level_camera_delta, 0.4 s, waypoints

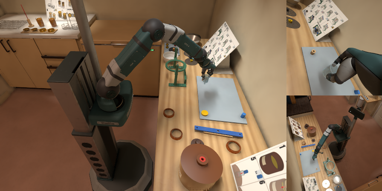R 399 722 899, 0 100 1, 92 -1 40, 18, tips 15 24 124, 15 69 125, 6 45 63. Base. Camera 872, -3 70 71, 100 4 0

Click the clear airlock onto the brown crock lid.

R457469357499522501485t501513497i502487497m500500501 B500500500
